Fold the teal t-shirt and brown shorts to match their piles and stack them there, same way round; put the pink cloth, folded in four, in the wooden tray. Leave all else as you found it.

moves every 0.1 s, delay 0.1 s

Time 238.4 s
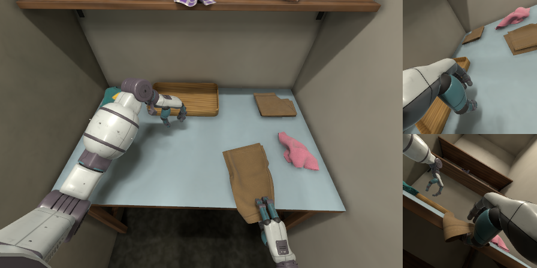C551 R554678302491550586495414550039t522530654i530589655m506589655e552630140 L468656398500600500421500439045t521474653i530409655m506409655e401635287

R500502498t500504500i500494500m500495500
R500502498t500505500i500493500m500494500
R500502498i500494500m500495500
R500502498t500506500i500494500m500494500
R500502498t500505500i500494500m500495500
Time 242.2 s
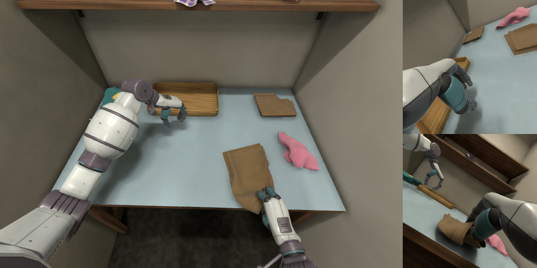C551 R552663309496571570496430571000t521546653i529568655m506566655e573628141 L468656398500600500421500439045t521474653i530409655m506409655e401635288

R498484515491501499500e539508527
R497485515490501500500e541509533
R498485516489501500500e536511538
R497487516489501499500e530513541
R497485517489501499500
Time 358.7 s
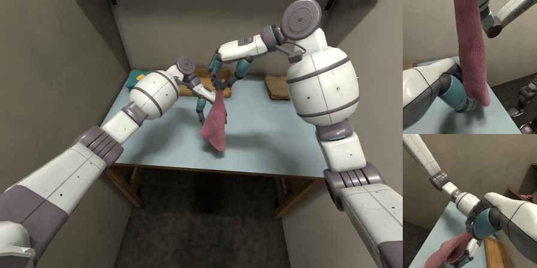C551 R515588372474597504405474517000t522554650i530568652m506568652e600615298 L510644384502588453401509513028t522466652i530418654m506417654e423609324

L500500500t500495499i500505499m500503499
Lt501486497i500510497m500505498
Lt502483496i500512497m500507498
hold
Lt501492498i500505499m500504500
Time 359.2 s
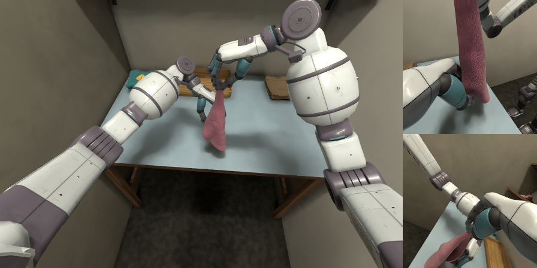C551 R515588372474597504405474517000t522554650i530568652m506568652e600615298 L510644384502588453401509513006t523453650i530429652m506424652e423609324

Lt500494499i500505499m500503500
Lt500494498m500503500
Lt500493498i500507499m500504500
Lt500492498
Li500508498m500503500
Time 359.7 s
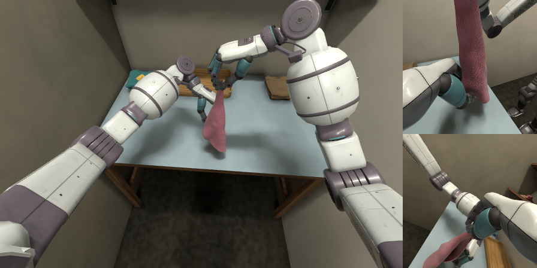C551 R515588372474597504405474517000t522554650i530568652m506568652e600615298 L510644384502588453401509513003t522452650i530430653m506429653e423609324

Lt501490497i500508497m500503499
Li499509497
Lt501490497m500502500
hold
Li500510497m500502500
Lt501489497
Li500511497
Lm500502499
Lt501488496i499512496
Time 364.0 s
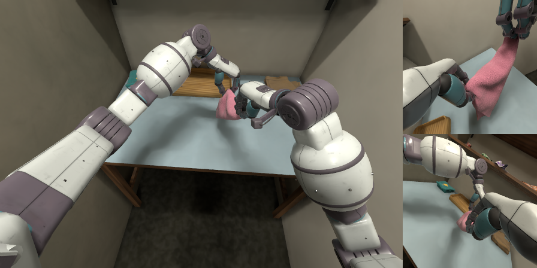C551 R534608360492596528476471593000t522555650i530568653m506568653e601642258 L529624410507600496400507501000t521452652i530431655m505434653e431598333

R507508501500515500500 L510491505504498500500
R507508501500515500500 L509492504504498500500
R507508502501515499500t502511496 L509493504504498500500
R507507502501515499500 L509493504503498500500
R506507502500515499500i500491497 L509494504503499501500
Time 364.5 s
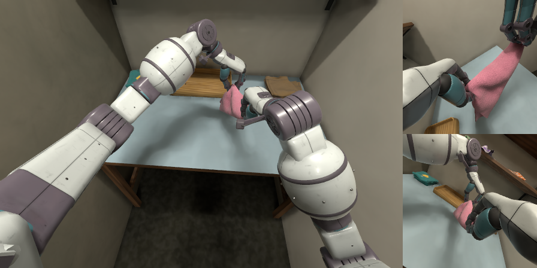C551 R539612361500596530502470595000t521555650i530568653m506567653e594646256 L534619413507600504400507499000t521452652i530431655m505434653e433596334

R506506503500514499500 L509494504503499501500
R507505503500514499500 L509495503503498500500i499513495
R507505503500514499500t502511496 L508496503
R506504503500514499500 L508496503501499500500
R506502503500513500500t500494503i500501502m500502503 L507497504501499500500
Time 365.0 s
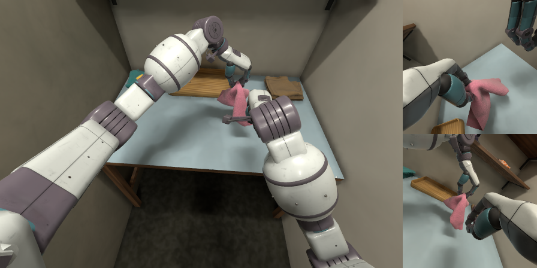C551 R543615362508595529527470592000t521556650i530568653m506565652e586648257 L538617415506599508400506497000t521452652i529431655m505434653e436595335

R506501503500512500500t500496503i500499502m500500503 L507499504501499500500
R506501503500512499500i500498501m500499502 L507500503501499500500
R505500502500512499500t501498500m501500500 L508499503501499501500
R505500502500511499500t501509497i499492497m500496498 L507500503500499501500
R504500502500507499500t502517494i499488495m500494497 L504500502500499500500
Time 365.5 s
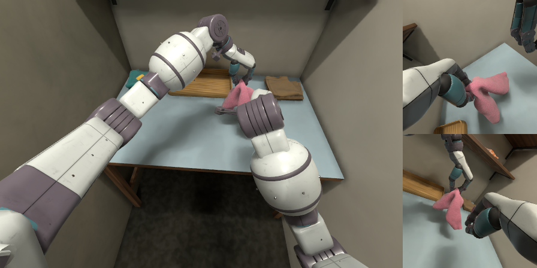C551 R546616363514595527545470584000t521551653i530568655m506565654e580649260 L542616416505599510400506495000t521452652i529431655m505434653e439593336

Rt502520493i499486494m500493497
Rt502511496i500491497m500497499
R500500500500500500500t501503499i500497499m501500500
Rt501499500i500499500m500501501
hold
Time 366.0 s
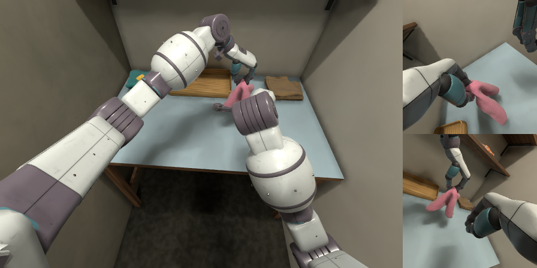C551 R548616363516595526550470581000t521553652i530566655m506563654e579649261 L543616417505599510400506494000t521452652i529431655m505434653e440593336

hold
Ri500498499
hold
hold
hold
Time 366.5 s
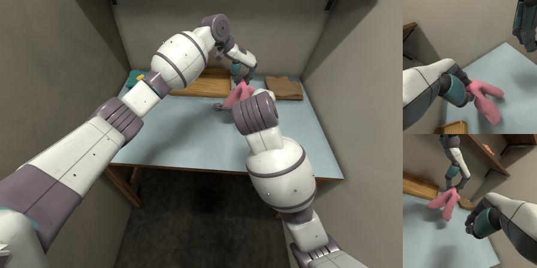C551 R548616363516595526550470581000t521552653i530567655m506564654e579649261 L543616417505599510400506494000t521452652i529431655m505434653e440593336

hold
hold
hold
hold
hold
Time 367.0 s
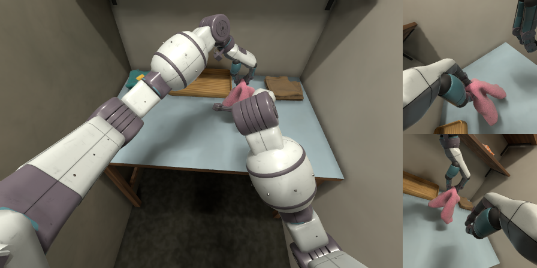C551 R548616363516595526550470581000t521552653i530567655m506564654e579649261 L543616417505599510400506494000t521452652i529431655m505434653e440593336

hold
hold
hold
hold
hold
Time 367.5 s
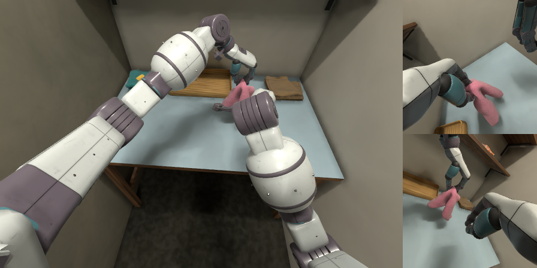C551 R548616363516595526550470581000t521552653i530567655m506564654e579649261 L543616417505599510400506494000t521452652i529431655m505434653e440593336

hold
hold
hold
hold
Rt501502500
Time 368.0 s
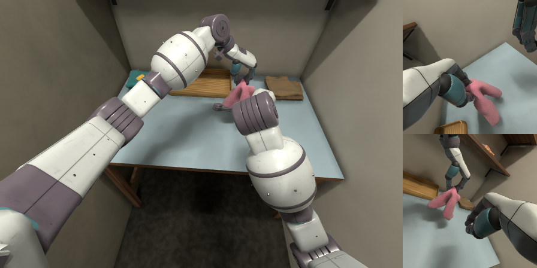C551 R548616363516595526550470581000t521552653i530567655m506564654e579649261 L543616417505599510400506494000t521452652i529431655m505434653e440593336

hold
hold
Rt501502499
hold
hold
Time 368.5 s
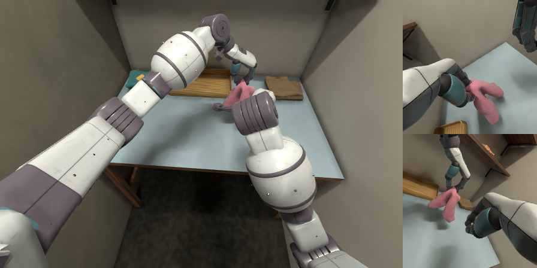C551 R548616363516595526550470581000t521552653i530567655m506564654e579649261 L543616417505599510400506494000t521452652i529431655m505434653e440593336

hold
hold
hold
Ri500497500
Ri500497500
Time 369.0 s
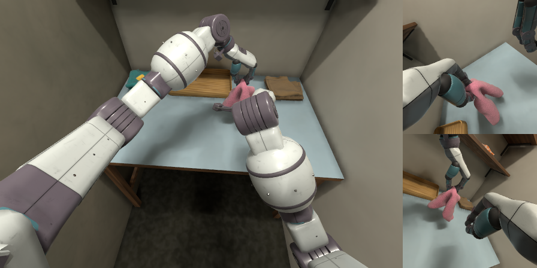C551 R548616363516595526550470581000t521552652i530567655m506564654e579649261 L543616417505599510400506494000t521452652i529431655m505434653e440593336

Ri499497499
hold
Rt501503500
Rt501502499i500498499
hold
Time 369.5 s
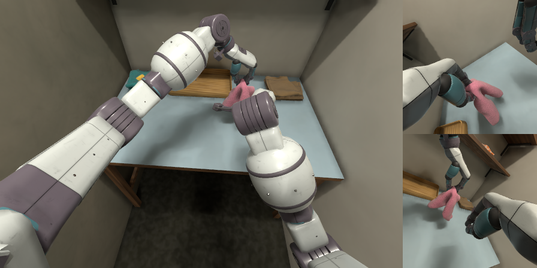C551 R548616363516595526550470581000t521552653i529566655m506564654e579649261 L543616417505599510400506494000t521452652i529431655m505434653e440593336

hold
hold
hold
hold
hold
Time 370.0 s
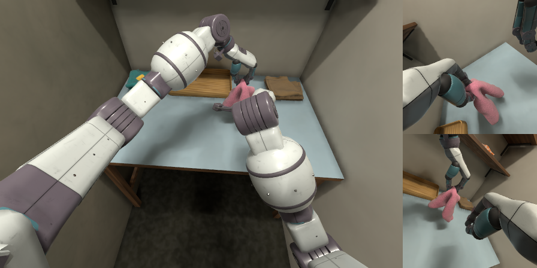C551 R548616363516595526550470581000t521552652i530566654m506564654e579649261 L543616417505599510400506494000t521452652i529431655m505434653e440593336

hold
Ri500499500
hold
hold
Ri500498499
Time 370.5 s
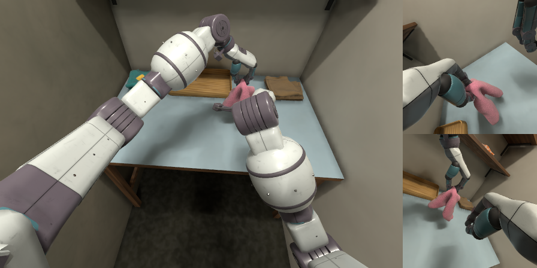C551 R548616363516595526550470581000t521552652i530567655m506564654e579649261 L543616417505599510400506494000t521452652i529431655m505434653e440593336

hold
hold
hold
hold
hold
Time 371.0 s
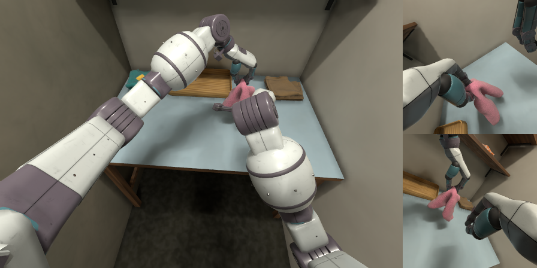C551 R548616363516595526550470581000t521552652i530567655m506564654e579649261 L543616417505599510400506494000t521452652i529431655m505434653e440593336

hold
hold
hold
hold
hold
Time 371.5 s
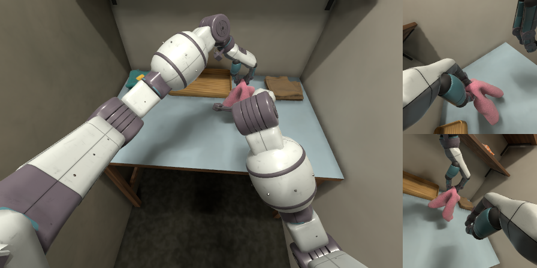C551 R548616363516595526550470581000t521552652i530567655m506564654e579649261 L543616417505599510400506494000t521452652i529431655m505434653e440593336

hold
hold
hold
hold
hold
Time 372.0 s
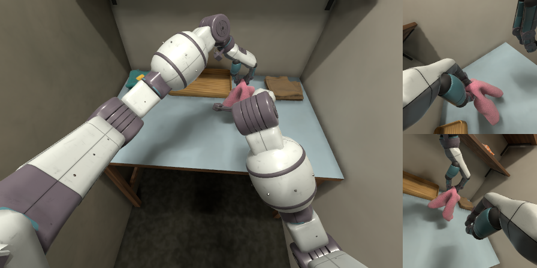C551 R548616363516595526550470581000t521552652i530567655m506564654e579649261 L543616417505599510400506494000t521452652i529431655m505434653e440593336

hold
R504502501500499500500t501502500
R508505502500498500500t500500501i500499500m500501500
R511508504501496500500t500494501i500504500m500506500
R513510505501495500500t501496501i500501500m500504500
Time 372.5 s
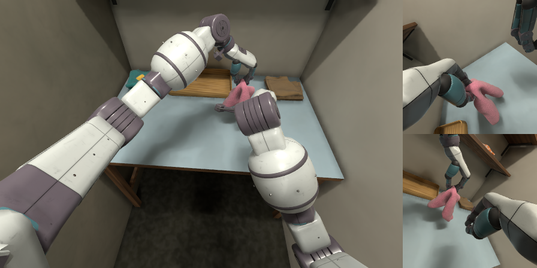C551 R550617364515595526549470582000t521551653i530567655m506564654e582649258 L543616417505599510400506494000t521452652i529431655m505434653e440593336

R516512506501495500500t501494500i500504500m500507500
R517513507501495500500t500498500i500501500m500502500
R518515507501494499500t500496500i500504500m500504500
R518516508501494499500t500498500i500502500m500501500
R519517509502493500500t500495500i500505500m500504500e526496481
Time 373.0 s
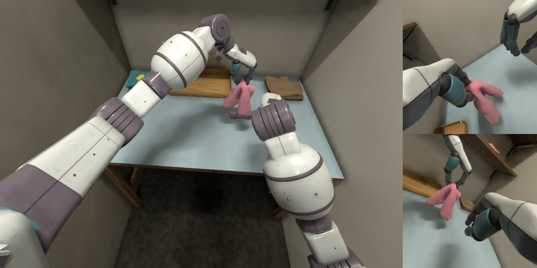C551 R558624368514595529540468586006t521545653i530571655m506571654e592648250 L543616417505599510400506494000t521452652i529431655m505434653e440593336

R519519510502493500500t500499500i500501500m500501500e526494480
R519520510502492500500t500496500i500504500m500504500
R518519511502492500500t500499500i500501500m500502500
R516522511501493500500t500495500i500505500m500505500
R515522512501494500500t500499500i500501500m500501500
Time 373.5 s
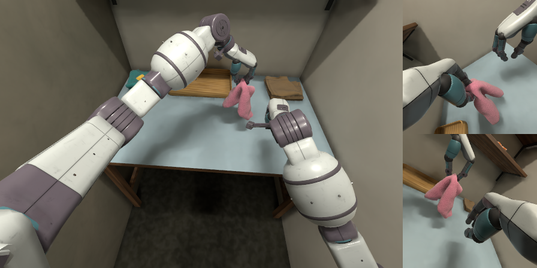C551 R567633373510594532529466590013t521541653i530575655m506575654e602646242 L543616417505599510400506494000t521452652i529431655m505434653e440593336

R515521513501494500500t500495500i500504500m500504500
R514521512500494500500t500498500i500501500m500501500
R514522512500494500500t500495500i500505500m500505500
R512521512501494500500t500499500i500501500m500501500
R511519511501495501500t500496500i500504500m500504500
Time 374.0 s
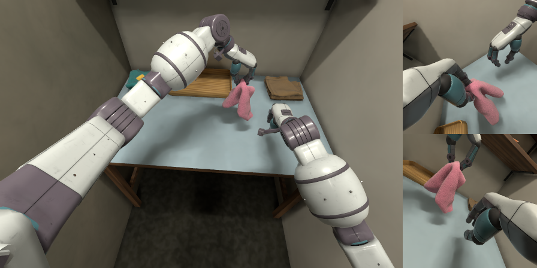C551 R574645379507594533518466592022t521537653i530579655m506579654e610643238 L543616417505599510400506494000t521452652i529431655m505434653e440593336

R509518510500495501500t501499500i500501500m500501500
R508517509500495500500t501495500i500505500m500505500
R507515509500496500500t500499500i500501500m500501500
R505513507501497500500t500496500i500504500m500504500
R504510505501498500500t500495500i500505500m500505500
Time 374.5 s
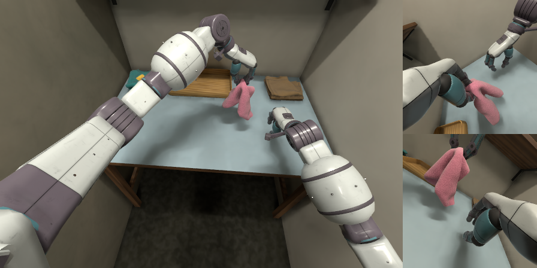C551 R579655385504594534510466594031t521532653i530584655m505584654e615640237 L543616417505599510400506494000t521452652i529431655m505434653e440593336

R502506503500499500500
Rt500497500
R500500500
hold
hold
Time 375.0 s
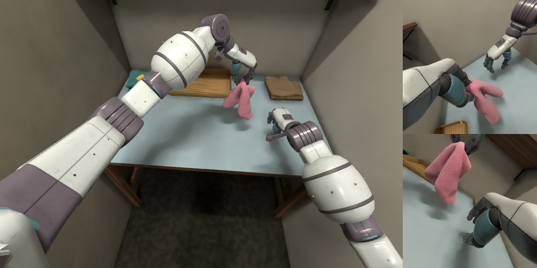C551 R580657386503594534509466594040t521528653i530589655m505589654e615639237 L543616417505599510400506494000t521452652i529431655m505434653e440593336

hold
hold
hold
hold
hold
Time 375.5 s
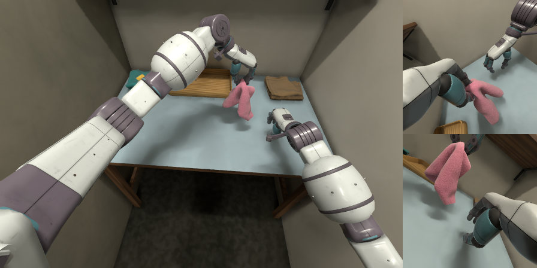C551 R580657386503594534509466594040t521528653i530589655m505589654e615639237 L543616417505599510400506494000t521452652i529431655m505434653e440593336

hold
hold
hold
hold
hold
